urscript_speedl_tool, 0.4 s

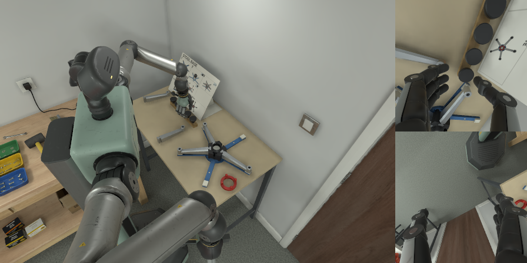R 29 838 230, 0 100 0, -13 0 99, 126, tips 0 -75 145, 23 74 147, 0 74 147, -23 74 147. L -74 1037 1106, 8 99 11, 63 -14 76, 47, tips 0 33 145, 23 -32 147, 0 -32 147, -23 -32 146. Base. Camera 1165, 0 74 67, 100 1 0

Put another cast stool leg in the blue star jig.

speedl(in_tool([0.000, 0.001, 0.000, 0.00, 0.00, 0.00]), a=5) # right
rq_move(0) # right
set_thumb([0.000, 0.000, 0.000]) # right
set_index([0.000, 0.000, 0.000]) # right
set_middle([0.000, 0.000, 0.000]) # right
set_ring([0.000, 0.000, 0.000]) # right
speedl(in_tool([0.240, 0.022, 0.004, -0.09, 0.11, -0.72]), a=5) # left
rq_move(159) # left
set_thumb([0.000, 0.000, 0.000]) # left
set_index([0.000, 0.000, 0.000]) # left
set_middle([0.000, 0.000, 0.000]) # left
set_ring([0.000, 0.000, 0.000]) # left
set_base([0.000, 0.000, 0.000])
